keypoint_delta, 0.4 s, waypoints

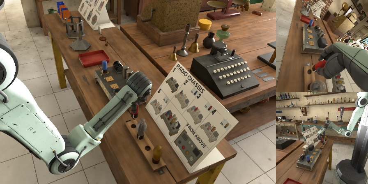R 38 727 744, 0 100 1, 14 -1 99, 24, tips 20 36 148, 32 79 149, 7 79 149, -13 52 68. Base. Camera 1683, 5 65 76, 100 -7 0

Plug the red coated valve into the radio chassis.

R501495501501500513496500485t502524492i498487496m500487495r500500500 B500500500
